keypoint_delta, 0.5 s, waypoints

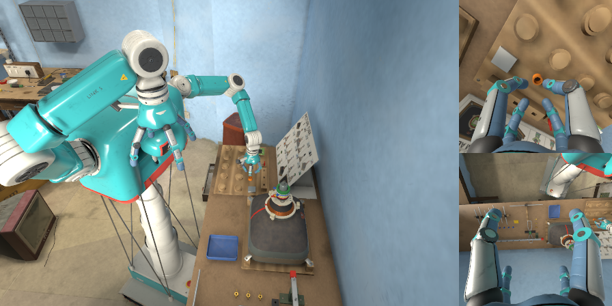R -150 388 492, 0 100 0, 80 -1 60, 126, tips 0 -73 123, 72 0 123, 0 72 123, -72 0 123. L 103 1009 1083, -1 100 0, -98 -1 19, 35, tips 0 24 123, 24 0 123, 0 -24 123, -24 0 123. Base. Camera 1806, -1 63 77, 100 1 0

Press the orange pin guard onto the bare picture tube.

R500500500 L499525504497500502505500500t500500500i500500500m500500500r500500500
